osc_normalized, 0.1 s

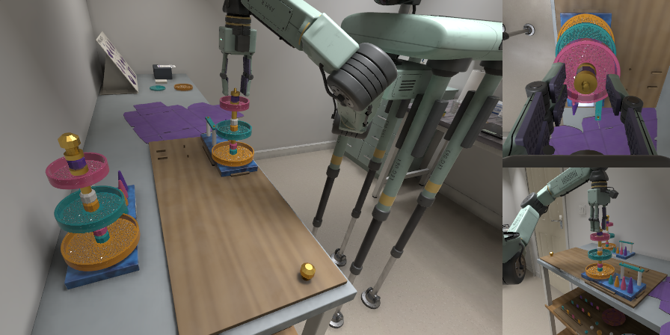R 600 -82 257, 0 0 -100, 100 1 0, 45. Base. Camera 836 596 450, -35 -77 -53, -93 37 7

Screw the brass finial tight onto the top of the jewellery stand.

[0.000, 0.003, 0.008, 0.000, 0.000, 0.000, 0.26, 0.000, 0.000, 0.000]
